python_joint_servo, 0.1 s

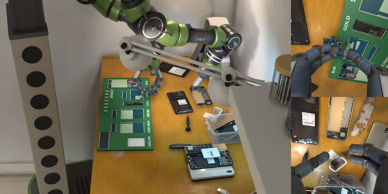R joints -9 19 56 5 -107 -3, 506 -129 82, 11 12 -99, 98 16 13, 36, tips 0 -27 130, 12 26 130, -12 26 131. L joints -37 2 70 19 -108 32, 305 9 49, 0 2 -100, -99 11 0, 32, tips 0 25 145, 12 -25 147, -12 -25 146. Torso joints 792. Base. Camera -116 -1398 1054, 23 78 -58, 96 -28 0
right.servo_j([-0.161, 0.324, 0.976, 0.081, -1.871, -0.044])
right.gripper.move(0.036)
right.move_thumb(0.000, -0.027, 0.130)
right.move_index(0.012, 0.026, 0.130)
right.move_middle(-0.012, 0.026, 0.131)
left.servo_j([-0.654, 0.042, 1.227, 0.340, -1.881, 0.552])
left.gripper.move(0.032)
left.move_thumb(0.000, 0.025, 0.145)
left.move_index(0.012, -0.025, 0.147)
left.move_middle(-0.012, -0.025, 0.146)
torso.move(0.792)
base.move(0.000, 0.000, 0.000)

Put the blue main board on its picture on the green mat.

right.servo_j([-0.154, 0.311, 0.985, 0.099, -1.869, -0.049])
right.gripper.move(0.037)
right.move_thumb(0.000, -0.027, 0.129)
left.servo_j([-0.607, -0.034, 1.310, 0.500, -1.770, 0.828])
left.gripper.move(0.018)
left.move_thumb(0.000, 0.016, 0.143)
left.move_index(0.012, -0.018, 0.145)
left.move_middle(-0.012, -0.019, 0.144)
